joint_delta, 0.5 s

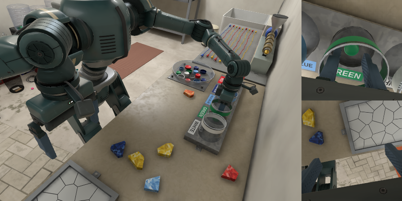R joints 110 88 -86 125 -75 109 -141, 305 -373 256, 0 0 -100, 1 -100 0, 110. L joints 81 27 -89 73 84 -84 49, 553 153 66, 0 -1 -100, 6 -100 1, 37. Torso joints 393. Base. Camera 571 -520 585, -37 68 -64, 85 53 7

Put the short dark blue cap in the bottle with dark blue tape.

L568619530662548422549500 B500500500
